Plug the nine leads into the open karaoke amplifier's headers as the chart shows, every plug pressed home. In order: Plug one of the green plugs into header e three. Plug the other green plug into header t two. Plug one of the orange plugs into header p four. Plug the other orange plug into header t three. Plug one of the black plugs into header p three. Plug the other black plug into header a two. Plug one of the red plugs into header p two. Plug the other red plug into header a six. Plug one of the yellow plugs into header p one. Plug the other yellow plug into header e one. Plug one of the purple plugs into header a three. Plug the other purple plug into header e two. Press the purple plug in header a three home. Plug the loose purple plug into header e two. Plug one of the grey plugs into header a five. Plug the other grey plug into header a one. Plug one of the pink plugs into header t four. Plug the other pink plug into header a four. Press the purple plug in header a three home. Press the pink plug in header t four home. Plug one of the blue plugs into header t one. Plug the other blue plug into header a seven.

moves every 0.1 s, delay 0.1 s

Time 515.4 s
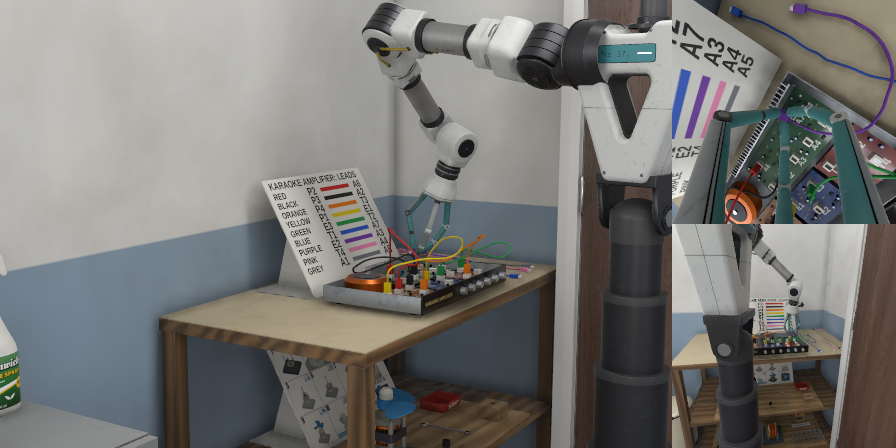C509 R555615864470593520578536449013t500488698i510505698m488508699e535482805

hold
hold
R502499500
hold
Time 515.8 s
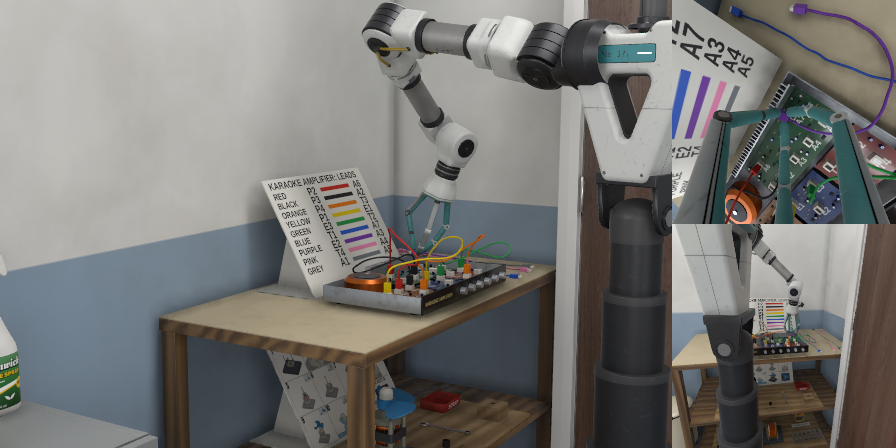C509 R555615864470593520578536449013t500488698i510505698m488508699e535482805

hold
hold
hold
hold
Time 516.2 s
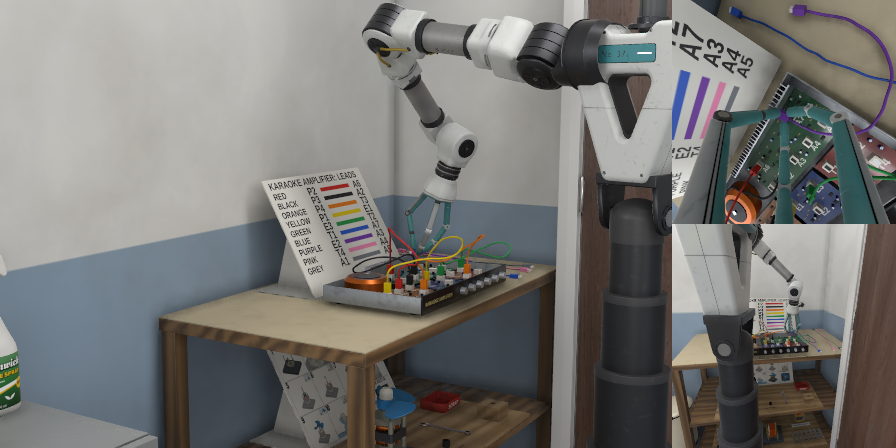C509 R555615865470593520578536449013t500488698i510505698m488508699e535482805

hold
hold
hold
hold
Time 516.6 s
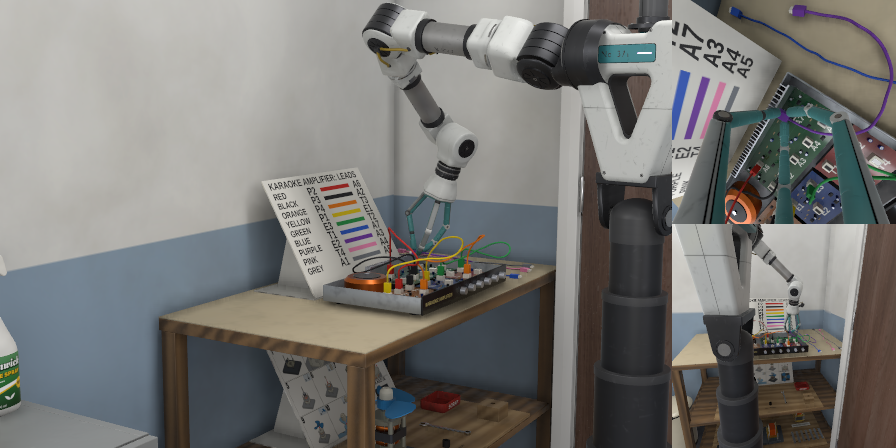C509 R555615865470593520578536449013t500488698i510505698m488508699e535482805

hold
hold
hold
hold
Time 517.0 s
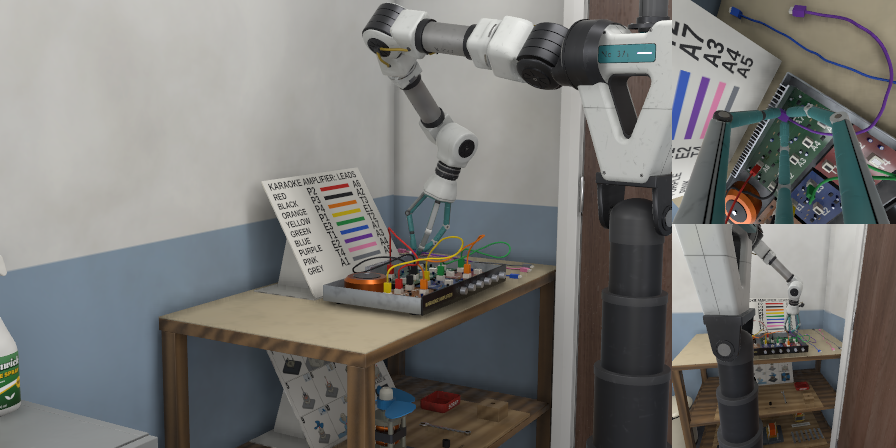C509 R555615865470593520578536449013t500488698i510505698m488508699e535482805

hold
hold
hold
hold
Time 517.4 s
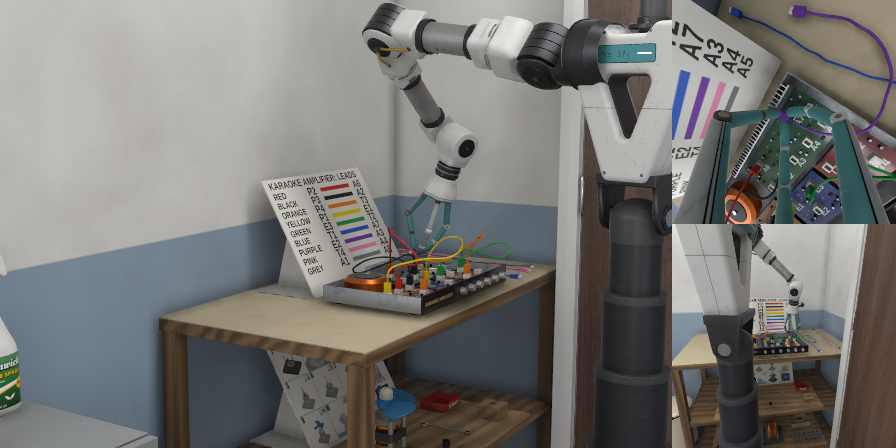C509 R555615864470593520578536449013t500488698i510505698m488508699e535482805

hold
hold
hold
hold
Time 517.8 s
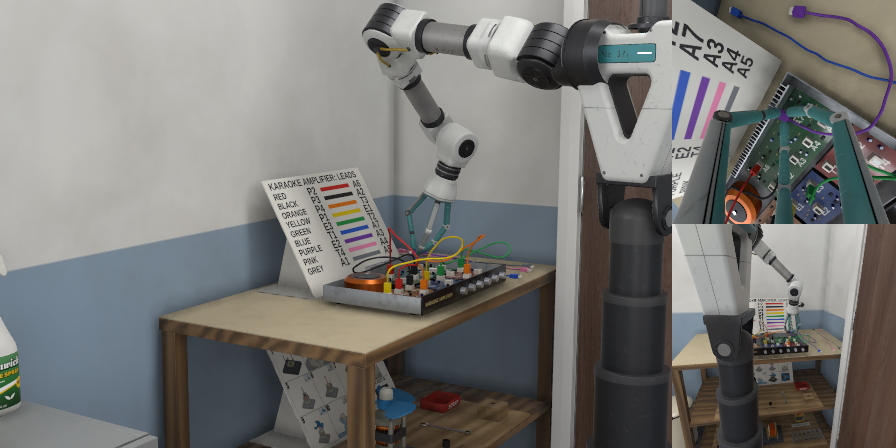C509 R555615864470593520578536449013t500488698i510505698m488508699e535482805

hold
hold
Rt500503499i489498496m512495496
hold
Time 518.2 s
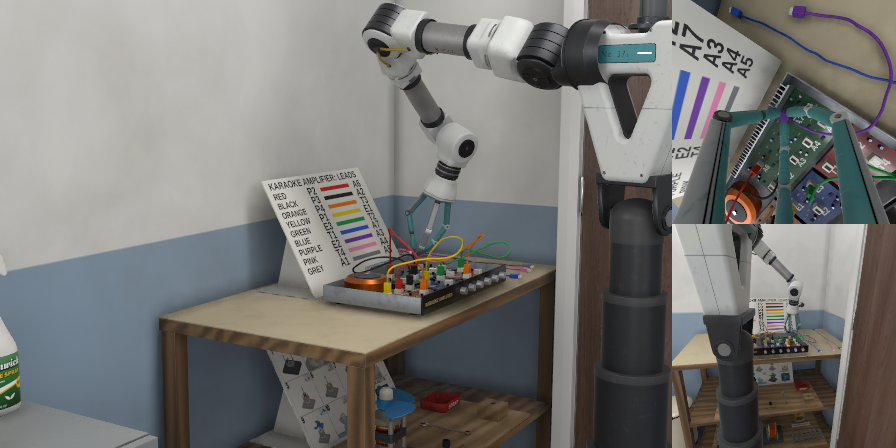C509 R555615864470593520578536449013t500488698i510505698m488508699e535482805

hold
Ri490498497
hold
hold
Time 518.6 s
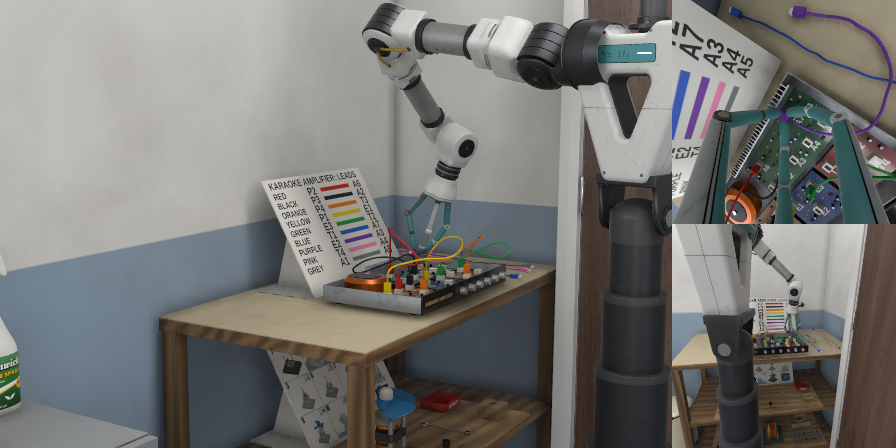C509 R555615864470593520578536449013t500487698i510505698m488508699e535482805

hold
hold
hold
hold
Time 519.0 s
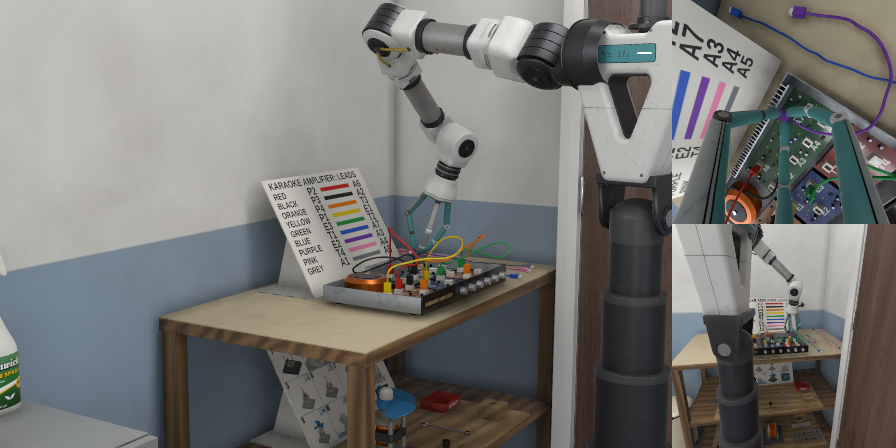C509 R555615864470593520578536449013t500487698i510505698m488508699e535482805

R494500503
R489500506t500502500i493499498m509496497
R488502507500500501500t501500500i494500498m507497497
R493504504501500502500t500499500i495501499m506498498
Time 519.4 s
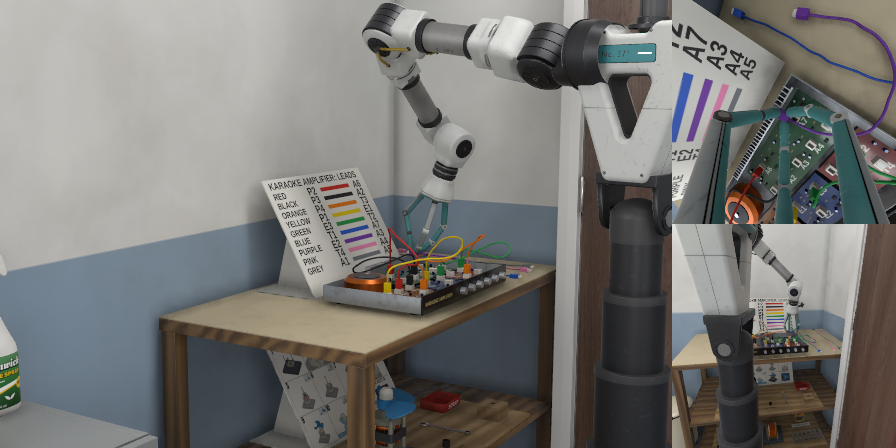C509 R553616866470593520578536449013t500487698i510505698m488508699e535482805

R499506500504500507500i496501499
R503506498507500511500i497500499m503497499
R504505498507501510500i498500499m503498499
hold
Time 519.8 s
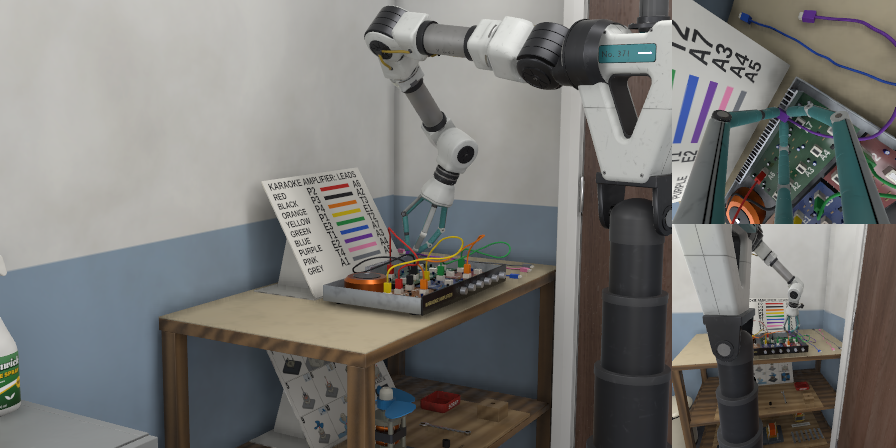C509 R552617867463590524575544450014t500486698i511505698m488506698e536483807

R501502499502500503500m503500500
Ri498501500
Rt500500501
hold
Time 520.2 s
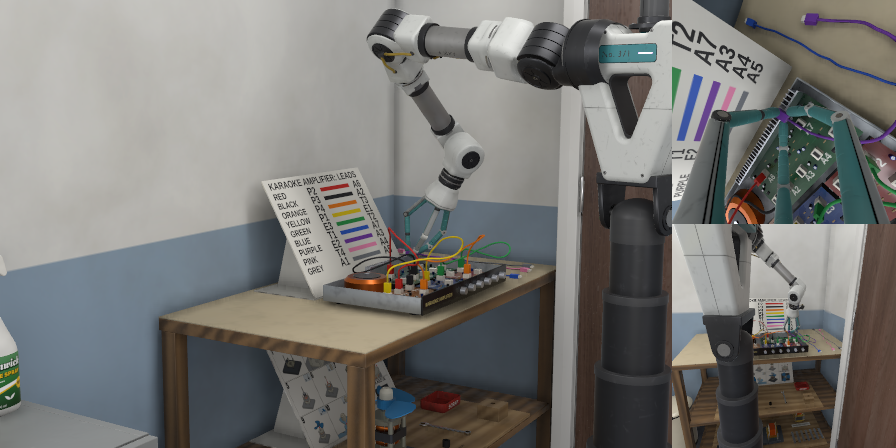C509 R552617867459587527573549452015t500486698i512505698m487506699e537485808

hold
hold
R502504498504500506500
R504506497508500513500
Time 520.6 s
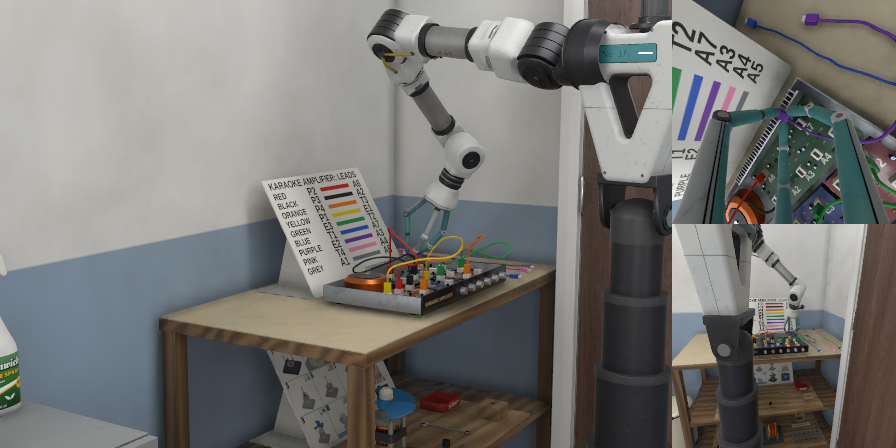C509 R552617867459587527573549452015t500486698i512505698m487506699e537485809

R505507496510500516500
R505507497510500515500
R504506498509500513500i498501500m501501500
R503506498508500513500
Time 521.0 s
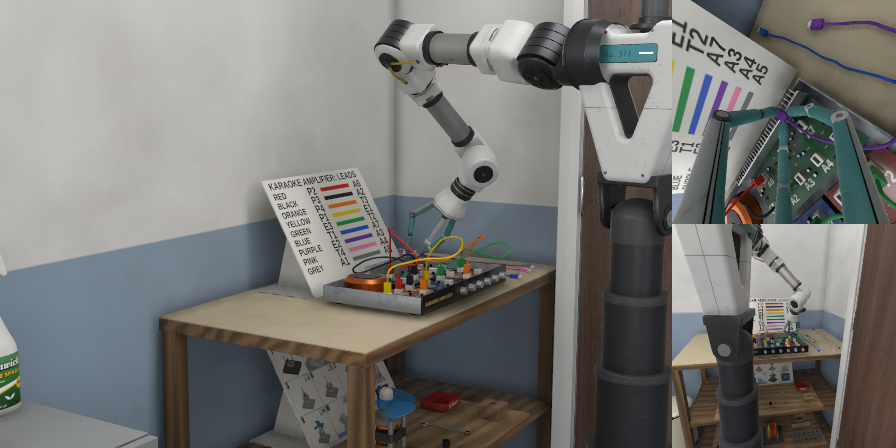C509 R552618866446576536564565458016t500484699i512505698m488506699e541491814

R503507497509500515500
R504508497511500518500i499500500
R504509496512500519500t500501500m500499500
R505508496511500518500t500501500i501500500m499499500
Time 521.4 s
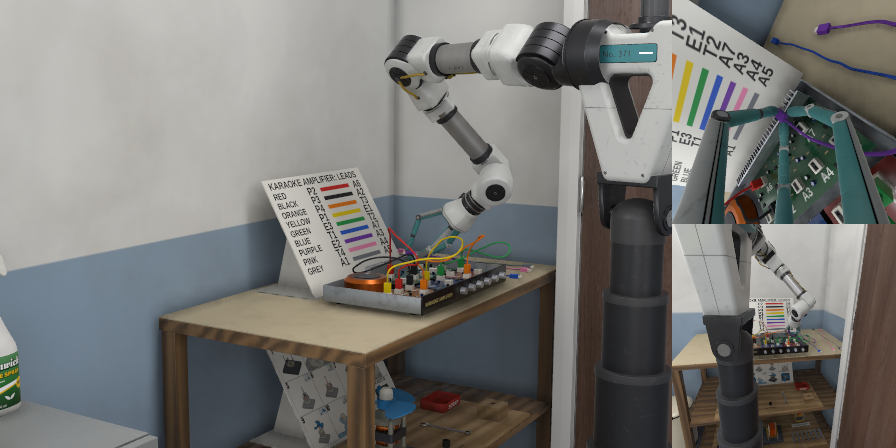C509 R552619866435562543552578466017t500482699i511506699m488507699e548499820

R504506497508500513500t500501500m498500500
R503504498505500507500t500502499
hold
R501500498
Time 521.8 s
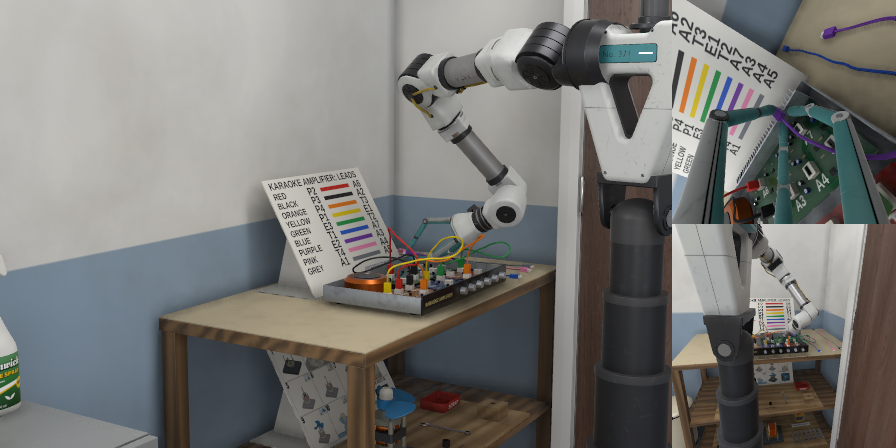C509 R552620866427548548540588473020t500480700i512506699m486507699e556509825

Rt500504499
Rt500505499
Rt500506499
hold
Rt500506499
Rt500507498
Rt500502500i497499501m504499501
R502500498t500501500
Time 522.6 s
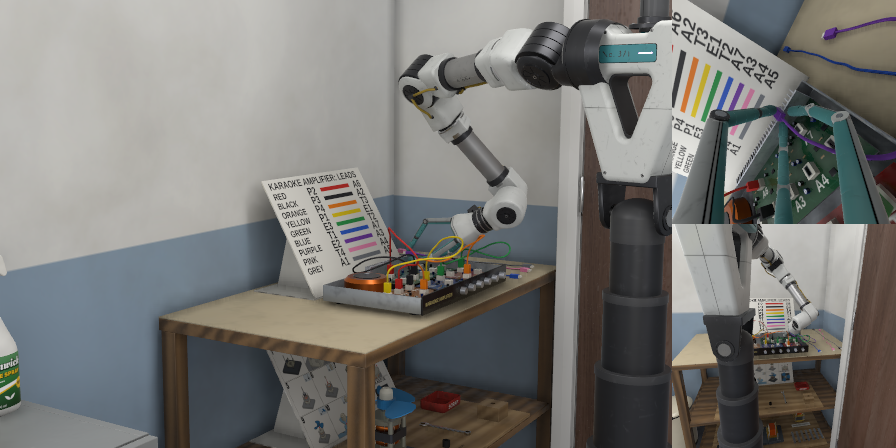C509 R552620866427548548540588474020t500481700i512506699m486507699e556510826

Ri496499500m504499500
Ri495498500m505497500
Rt500502499i495498500m505497500
Ri496498500m505497500
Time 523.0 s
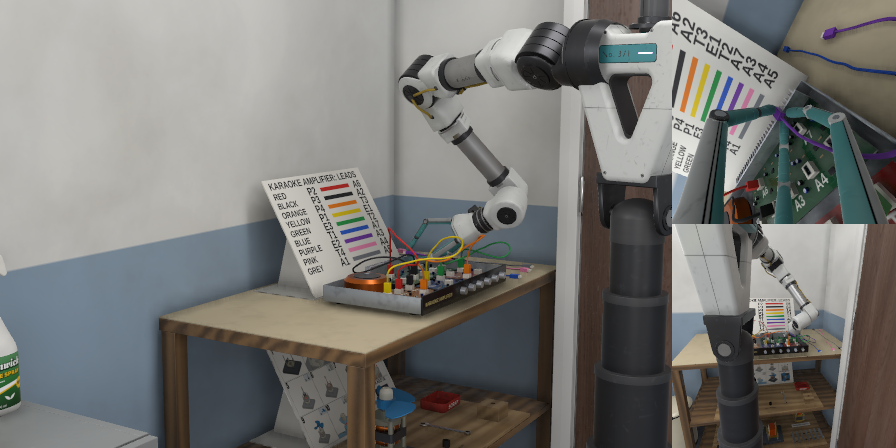C509 R553620866427548548540588474015t500479700i508505699m491505700e556510826

Ri496497500m505497500
Rt500507498i495497497m505497497
Rt500510497i492495495m509495495
Ri492496496
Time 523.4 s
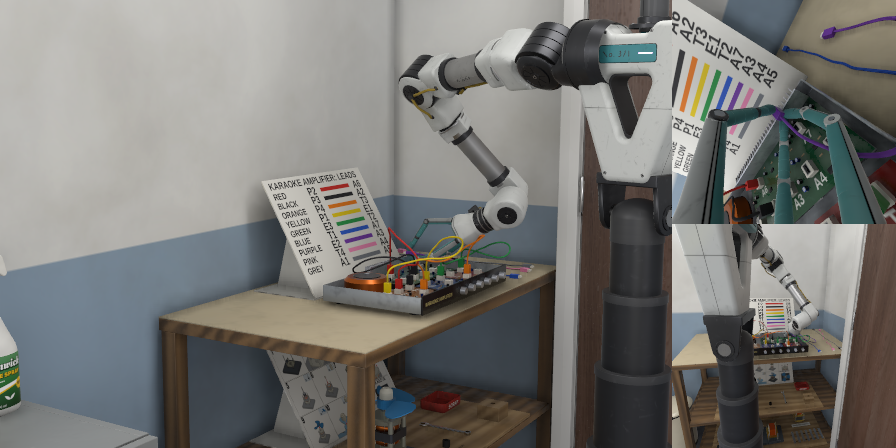C509 R553620866427548548540588473009t500479700i505502700m495503700e556510826

hold
R501497499
R501494499
R501492499
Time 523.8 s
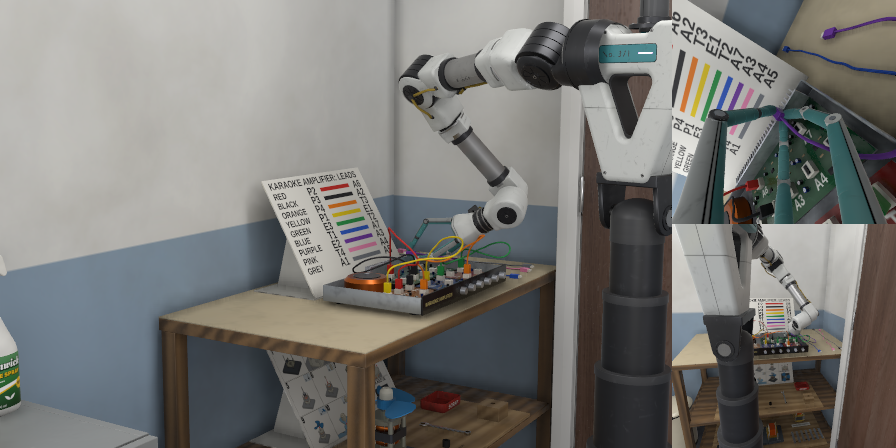C509 R553620866427548548540588473007t500480699i505502699m496502699e556510826

R501489498
R501487498t500508498i491495496m509495496
R501484498t500509498i489494496m510494496
R501482498i489494495m511494495
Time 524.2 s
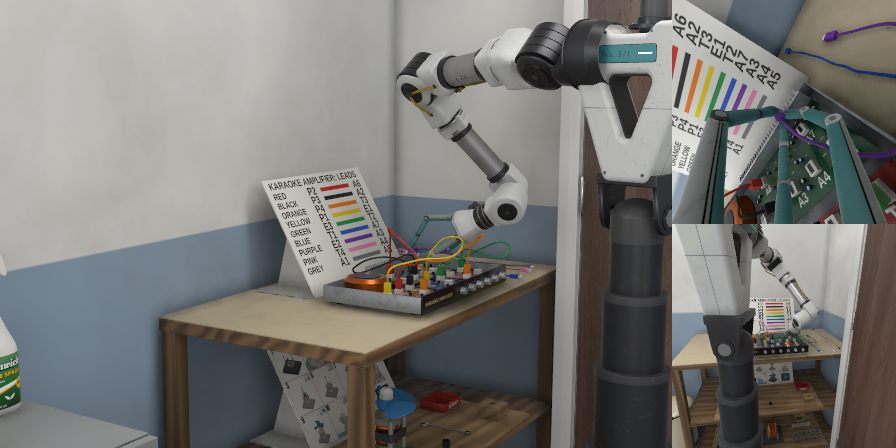C509 R553617866427548548540588473006t500483699i504502699m496502699e555508825

R501484499
R501489499
R500494499
hold
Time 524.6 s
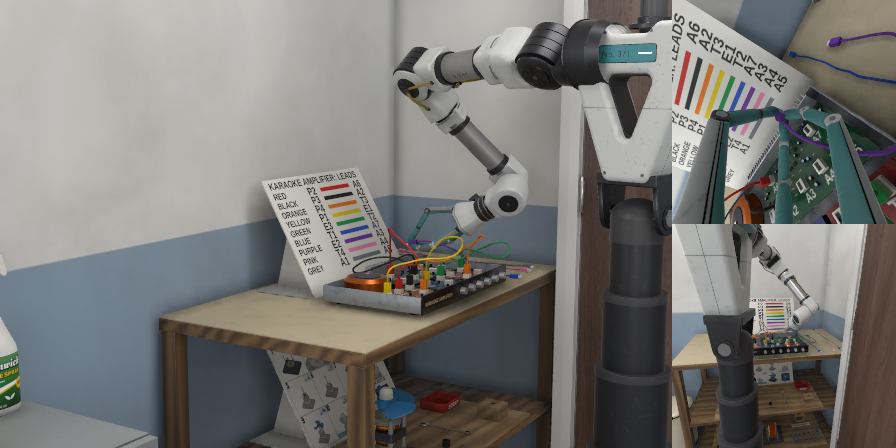C509 R553612866427548548540587473005t500483699i504502699m496502699e553505824

hold
hold
hold
hold
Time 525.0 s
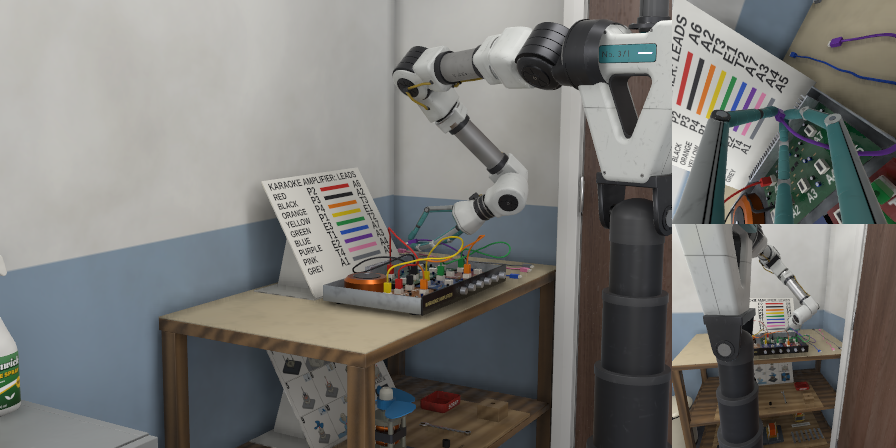C509 R553612866427548548540588473005t500483699i504502699m496502699e553505824

hold
hold
hold
hold
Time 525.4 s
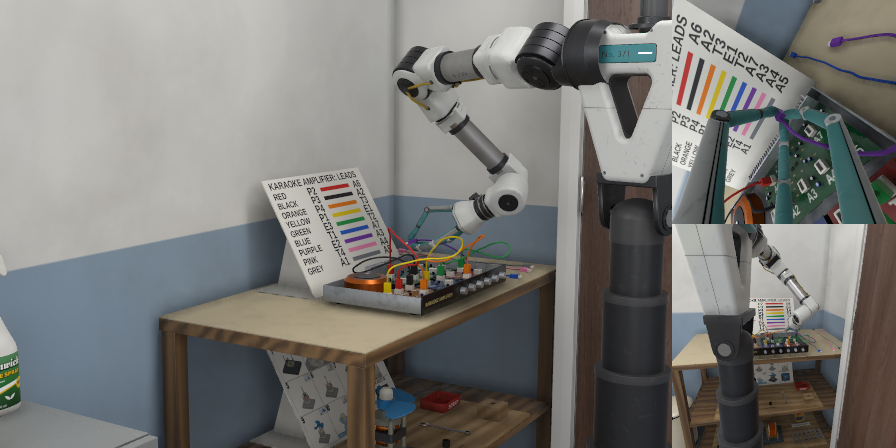C509 R553612866427548548540588473005t500483699i504502699m496502699e553505824

hold
hold
hold
hold
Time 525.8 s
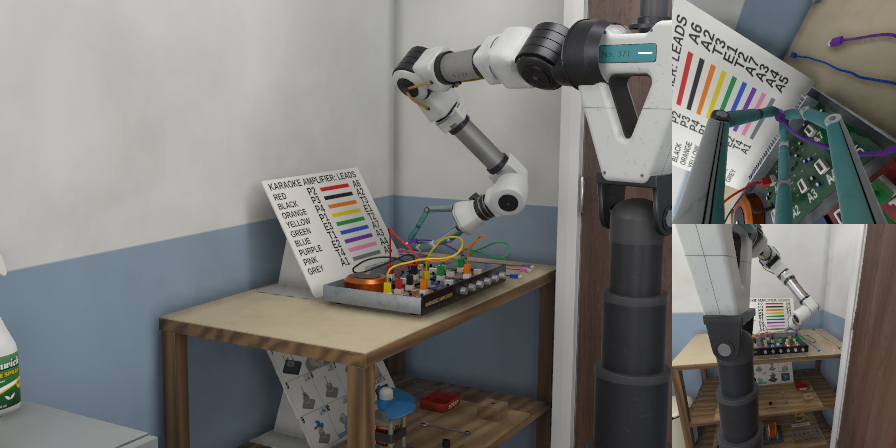C509 R553612866427548548540588473005t500483699i504502699m496502699e553505824

hold
hold
hold
hold
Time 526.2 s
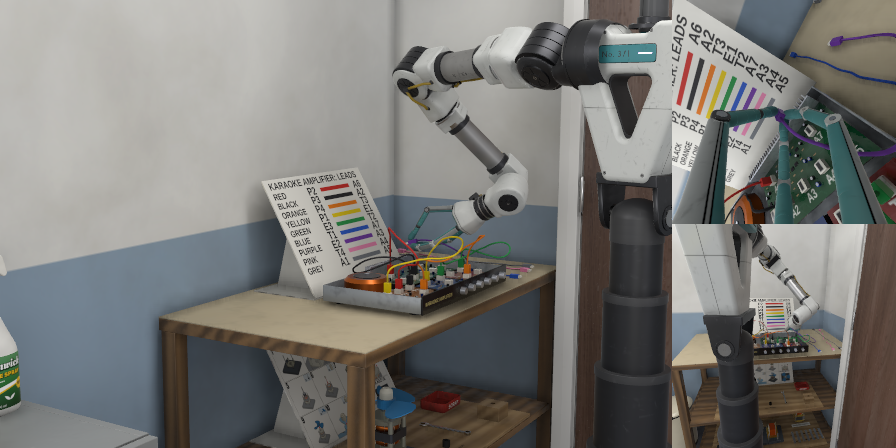C509 R553612866427548548540588473005t500483699i504502699m496502699e553505824

hold
hold
hold
hold
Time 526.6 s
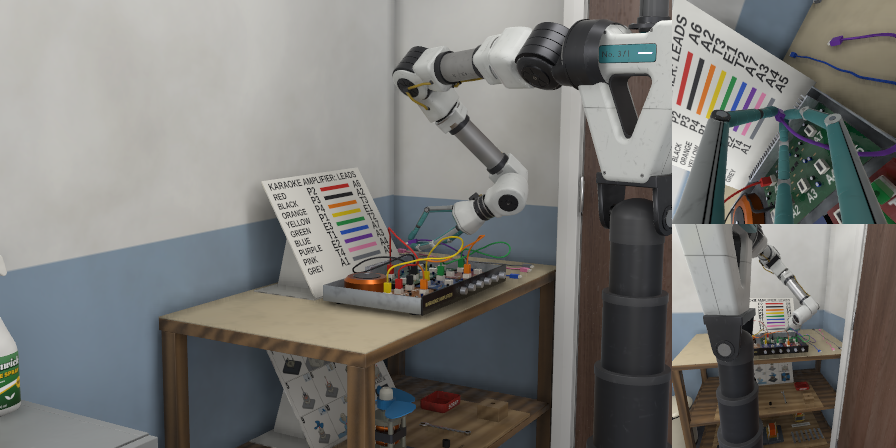C509 R553612866427548548540588473005t500483699i504502699m496502699e553505824

hold
hold
hold
hold
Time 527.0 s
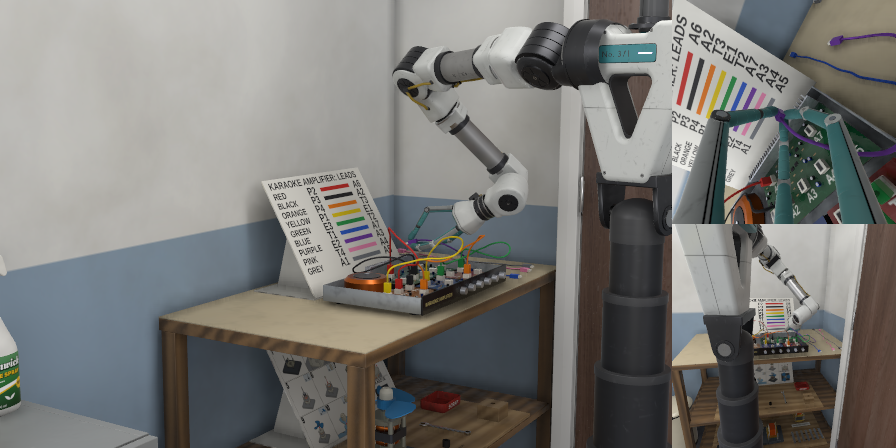C509 R553612866427548548540588473005t500483699i504502699m496502699e553505824

hold
hold
hold
hold
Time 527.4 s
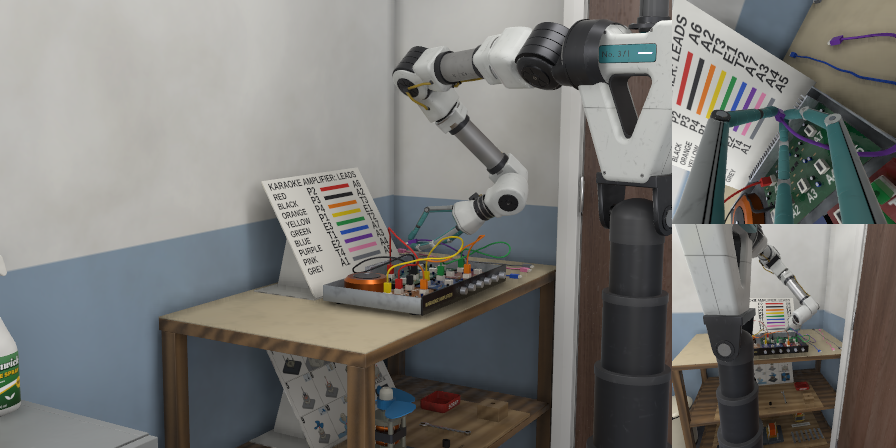C509 R553612866427548548540588473005t500483699i504502699m496502699e553505824

hold
hold
hold
hold
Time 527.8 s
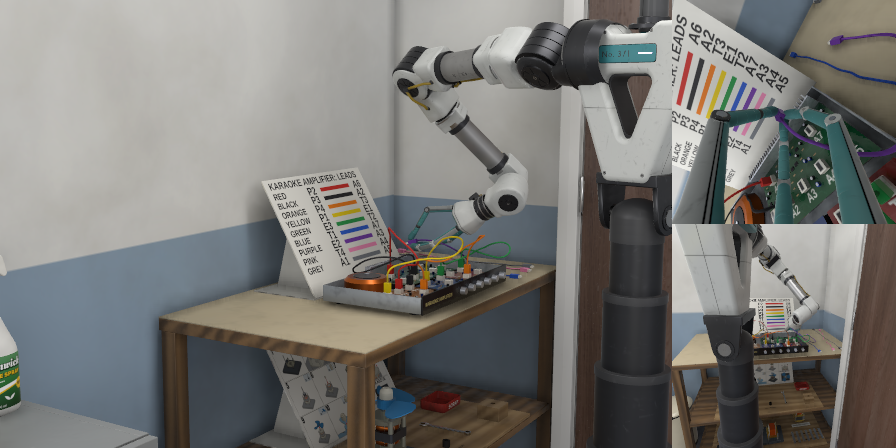C509 R553612866427548548540588473005t500483699i504502699m496502699e553505824

hold
hold
hold
hold
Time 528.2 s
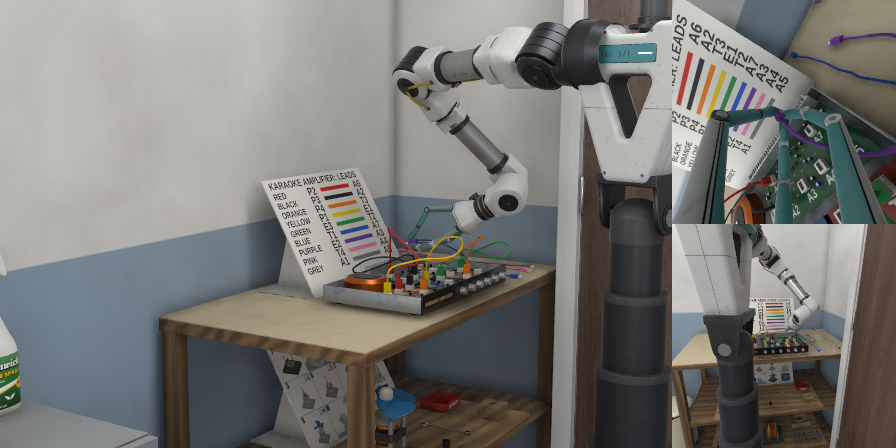C509 R553612866427548548540588473005t500483699i504502699m496502699e553505824

R501491497502499496500t500511497i486492494m514492494
R501484495503497491500t500519493i477487488m523487488
R501480492506494484500t500523491i472484484m528484484
R500481490508490477500t500523491i471483484m529483484
